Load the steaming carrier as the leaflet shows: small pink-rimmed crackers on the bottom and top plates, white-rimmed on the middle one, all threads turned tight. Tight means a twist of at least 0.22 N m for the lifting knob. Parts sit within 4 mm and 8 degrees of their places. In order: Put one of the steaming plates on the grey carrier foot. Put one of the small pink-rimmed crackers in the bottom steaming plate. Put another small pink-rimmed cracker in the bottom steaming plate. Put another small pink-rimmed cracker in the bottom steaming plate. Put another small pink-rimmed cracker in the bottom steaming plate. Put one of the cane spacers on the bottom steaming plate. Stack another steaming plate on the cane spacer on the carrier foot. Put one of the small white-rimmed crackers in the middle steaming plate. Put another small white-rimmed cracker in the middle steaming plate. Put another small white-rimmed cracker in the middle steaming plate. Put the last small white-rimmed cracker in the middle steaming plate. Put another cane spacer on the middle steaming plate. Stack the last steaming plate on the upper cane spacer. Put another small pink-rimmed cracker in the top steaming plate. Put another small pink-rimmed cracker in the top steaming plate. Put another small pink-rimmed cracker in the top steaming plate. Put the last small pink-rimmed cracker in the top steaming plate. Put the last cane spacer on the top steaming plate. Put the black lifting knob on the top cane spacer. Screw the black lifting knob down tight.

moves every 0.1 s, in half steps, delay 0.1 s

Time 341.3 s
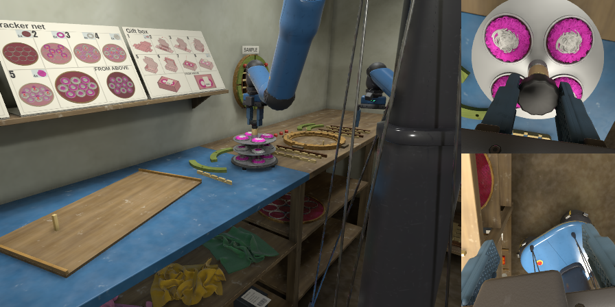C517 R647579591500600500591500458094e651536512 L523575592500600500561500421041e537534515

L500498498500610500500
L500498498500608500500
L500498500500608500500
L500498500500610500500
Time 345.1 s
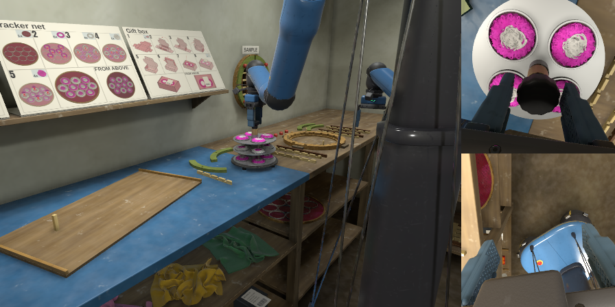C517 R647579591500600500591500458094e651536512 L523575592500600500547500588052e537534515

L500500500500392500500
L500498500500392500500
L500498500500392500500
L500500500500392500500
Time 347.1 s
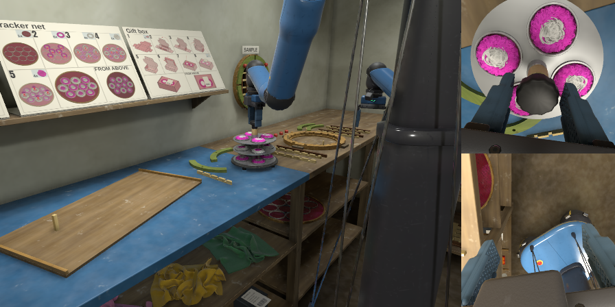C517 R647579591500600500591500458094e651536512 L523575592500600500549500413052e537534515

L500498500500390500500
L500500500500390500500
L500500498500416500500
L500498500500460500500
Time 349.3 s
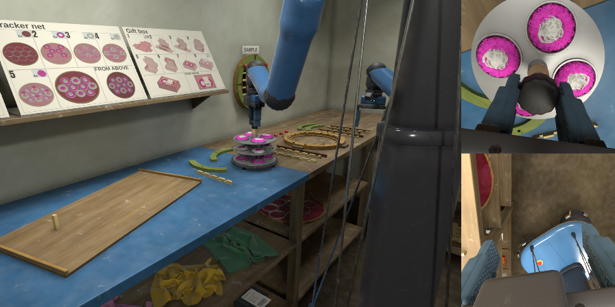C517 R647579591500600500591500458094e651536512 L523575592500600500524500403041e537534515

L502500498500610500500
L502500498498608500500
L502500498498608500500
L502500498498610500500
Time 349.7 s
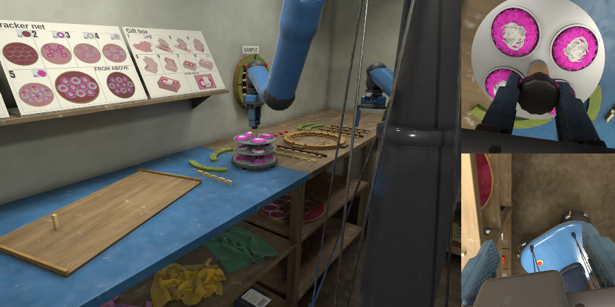C517 R647579591500600500591500458094e651536512 L523576592500600500437500423041e537534515

L502500498498610500500
L502500498498608500500
L500500498498608500500
L500500498500610500500
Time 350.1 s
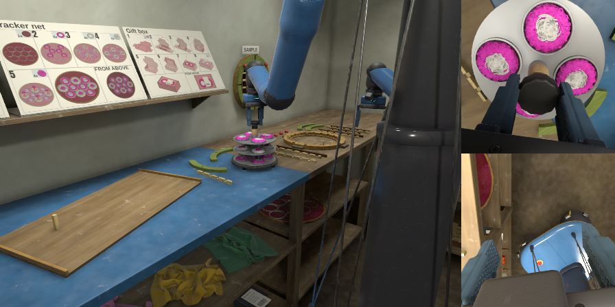C517 R647579591500600500591500458094e651536512 L523576592500600500401500484041e537534515

L500500498500610500500
L500500498500608500500
L500500498500608500500
L500500498500610500500
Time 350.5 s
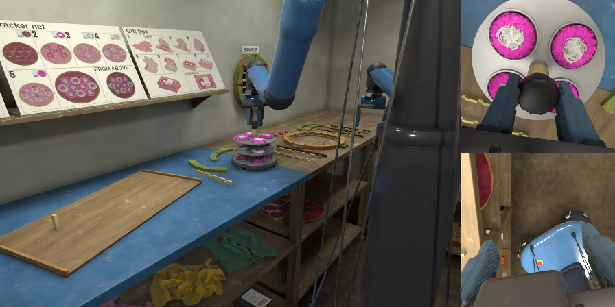C517 R647579591500600500591500458094e651536512 L523576592500600500428500570041e537534515

L500500498500610500500
L500500498500608500500
L500500498500608500500
L500500500500610500500
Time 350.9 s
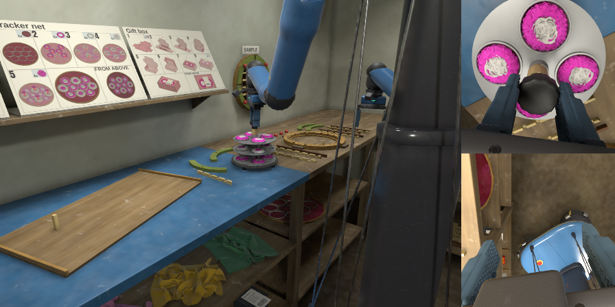C517 R647579591500600500591500458094e651536512 L523576592500600500502500600041e537534515

L500500500500610500500
L500500500500610500500
L500500500500610500500
L500500500500584500500
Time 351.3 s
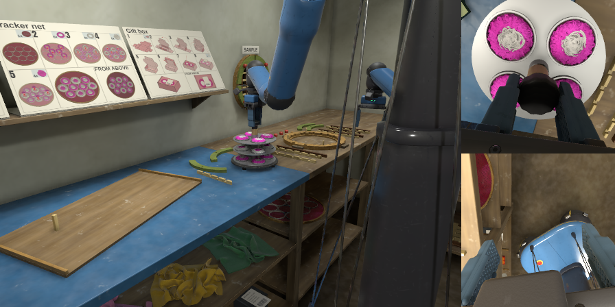C517 R647579590500600501591500458094e651536512 L523576592500600500576500565041e537534515

L500500500500540500500
hold
hold
L500500500500500500511
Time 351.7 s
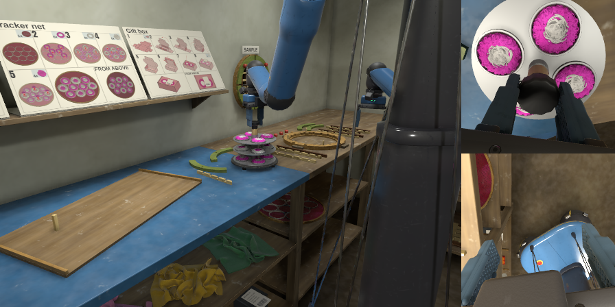C517 R647579591500600501591500458094e651536512 L523576592500600500591500542041e537534515

hold
hold
hold
L500498500500492500500
L500498500500458500500
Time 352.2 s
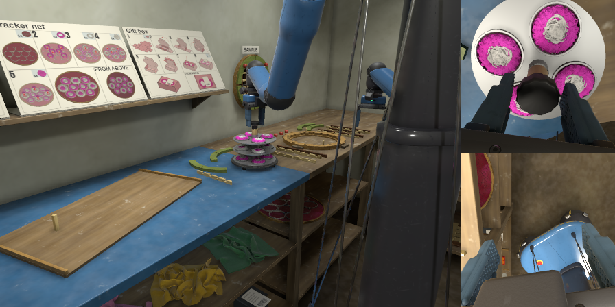C517 R647579591500600500591500458094e651536512 L523576592500600500591500542052e537534515

L500498500500420500500
L500500498500402500500
L500500498500400500500
L500500500500400502500
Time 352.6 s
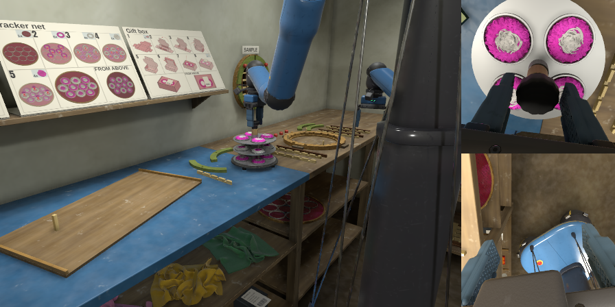C517 R647579591500600500591500458094e651536512 L523576592500600500551500586052e537534515

L500498500500400502500
L500498500500400500500
L500500500500400500500
L500500500500400500500
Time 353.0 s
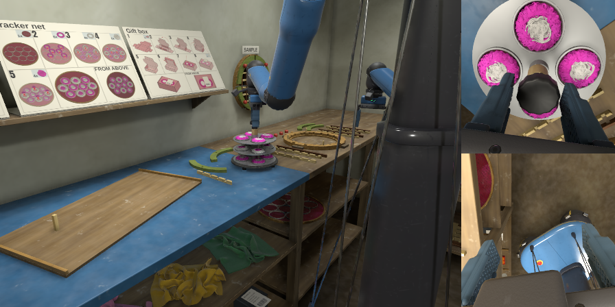C517 R647579591500600500591500458094e651536512 L523576592500600500478500598052e537534516

L500500498500400500500
L500500498500398500500
L500500500500398500500
L500498500500400500500
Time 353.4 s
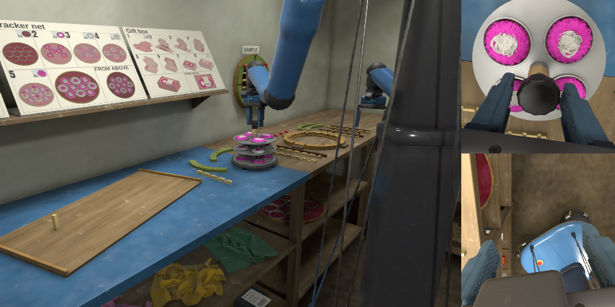C517 R647579591500600500591500458094e651536512 L523576592500600499416500555052e537534516

L500498500500400500500
L500500500500400500500
L500500500500400500500
L500498498500400500500
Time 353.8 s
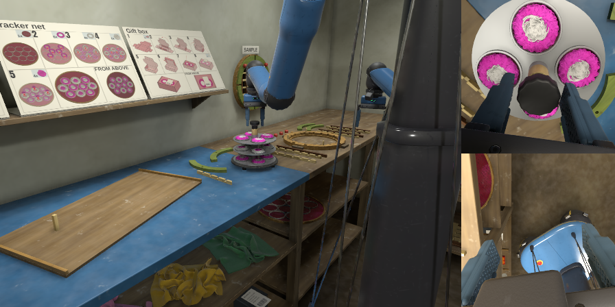C517 R647579591500600500591500458094e651536512 L523576592500600499402500482052e537534516

L500498498502400500500
L500500500500400500500
L500500500500400500500
L500498500500400500500
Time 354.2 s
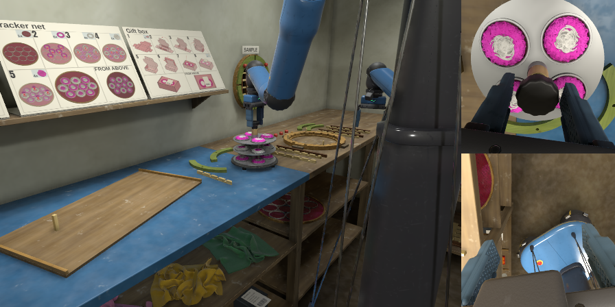C517 R647579591500600501591500458094e651536512 L523576592501600500441500419052e537534515

L500500500500400500500
L500500500500400500500
L500500500500406500500
L500498500500442500500
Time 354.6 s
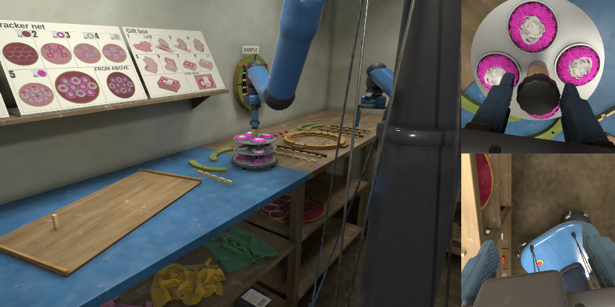C517 R647579591500600500591500458094e651536512 L523576592501600500513500401052e537534515

L500498500500480500500
hold
L500500498500500500493
hold
hold
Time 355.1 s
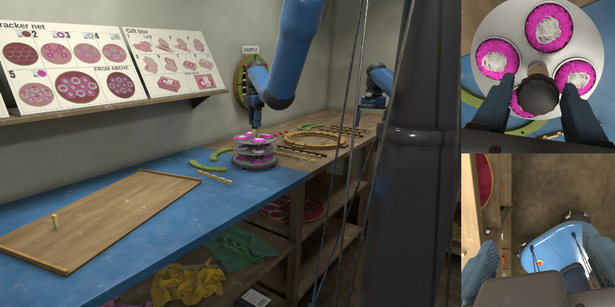C517 R647579591500600500591500458094e651536512 L523576592501600500530500405052e537534515

hold
L500500500500500500493
L500500500500500500493
L500500500500500500493
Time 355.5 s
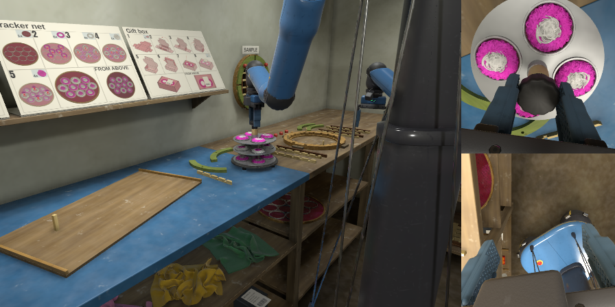C517 R647579591500600500591500458094e651536512 L523576592501600500530500405041e537534515

hold
L500500500500508500493
L500500500500544500500
L500500500500584500500
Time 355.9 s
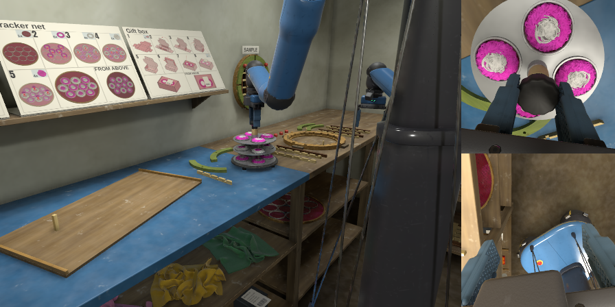C517 R647579591500600501591500458094e651536512 L523576592500600500516500401040e537534515

L500500498500602500500
L500500498500604500500
L502500498500604500500
L502500498500604500500
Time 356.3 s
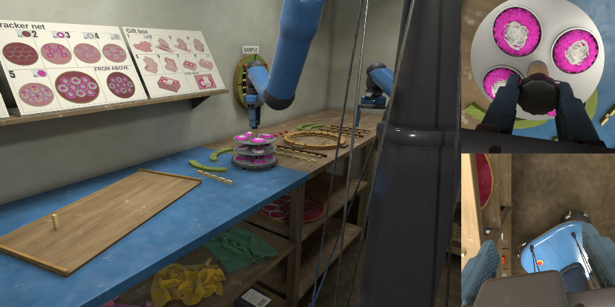C517 R647579591500600500591500458094e651536512 L523576592500600500442500419040e537534515

L500500498500606500500
L500500498500606500500
L500500498500604500500
L500500498500604500500
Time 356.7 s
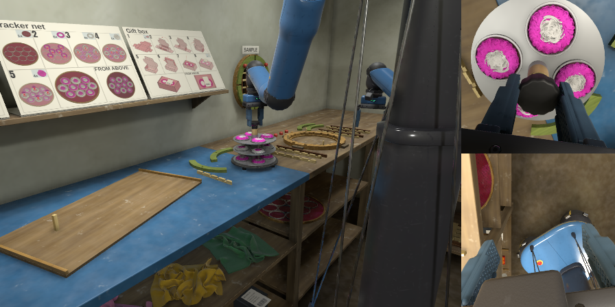C517 R647579591500600500591500458094e651536512 L523576592500600500403500475040e537534515

L500500498500606500500
L500500498500606500500
L500500498498604500500
L500500498498604500500
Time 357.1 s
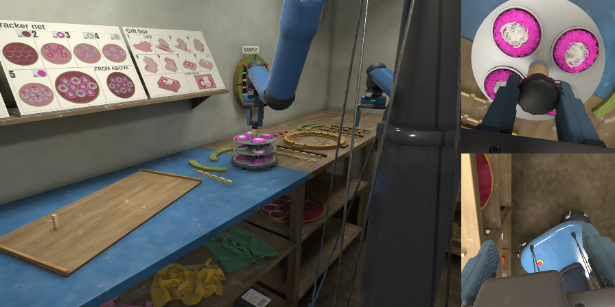C517 R647579591500600500591500458094e651536512 L523576592500600500420500560040e537534515

L500500498500604500500
L500500498500598500500
L500500498500562500500
hold
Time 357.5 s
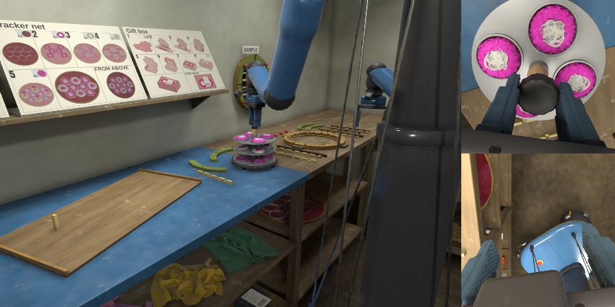C517 R647579591500600500591500458094e651536512 L523576592500600500472500596041e537534515

L502500500500506500500
hold
L502500498500502500530
hold
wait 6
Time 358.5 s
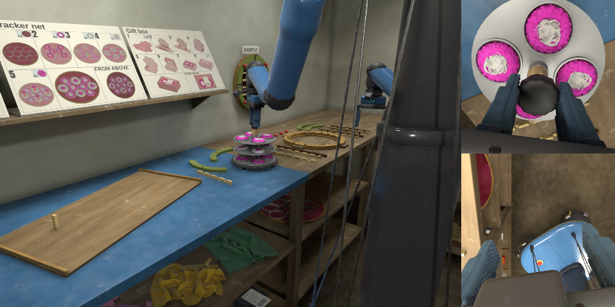C517 R647579591500600500591500458094e651536512 L523576592499600500474500596040e537534515

hold
L500498500500502500500
hold
hold
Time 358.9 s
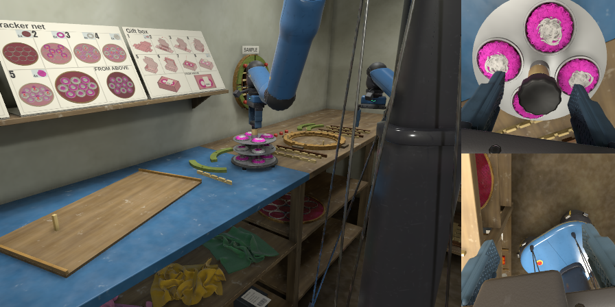C517 R647579590500600501591500458094e651536512 L523576592500600500475500597070e537534515

L498496500
L498474500504500500500
L498452496512500501500
L501444480522502501500
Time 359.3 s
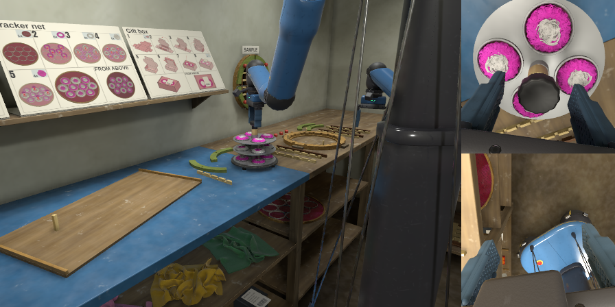C517 R647579591500600500591500458094e651536512 L523572592499600502475498597070e537535514

L505446460530504504500
L510460435530502506500
L518478413526500508500
L522496407520498505500
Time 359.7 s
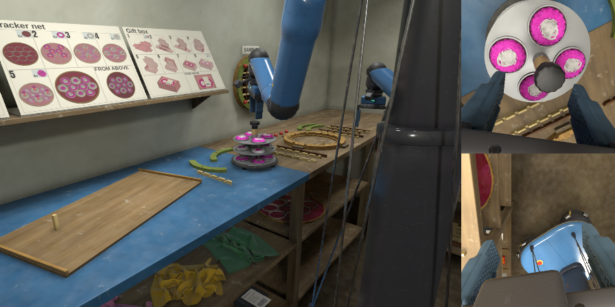C517 R647579591500600500591500458094e651536512 L523563584497598521477479595070e539541502

L521506413514498503500
L516508431508498502500
R500500500 L511504453506498500500
L506502476
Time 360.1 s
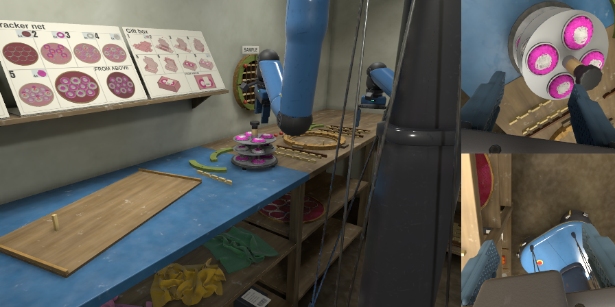C517 R647579590500600501591500458094e651536512 L528563565493595532476467592070e544547479

hold
hold
hold
hold
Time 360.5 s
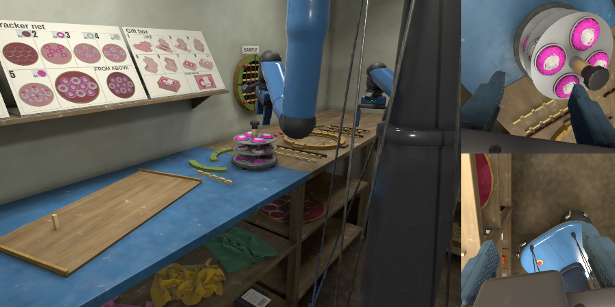C517 R647579591500600500591500458094e651536512 L528563563494594533476466591070e545548475

hold
hold
hold
hold
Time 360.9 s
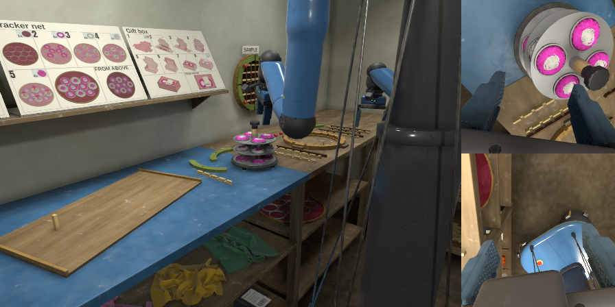C517 R647579590500600501591500458094e651536512 L528563562494594533476466591070e545548475

hold
hold
hold
hold
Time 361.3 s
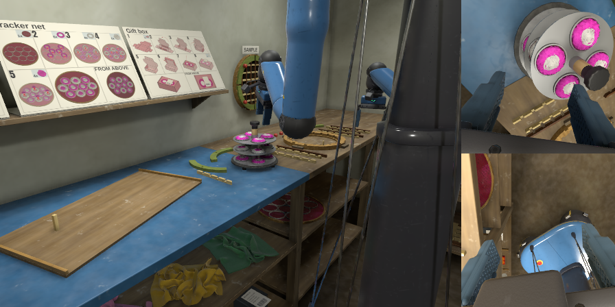C517 R647579590500600500591500458094e651536512 L528563563494594533476466591070e545548475

done
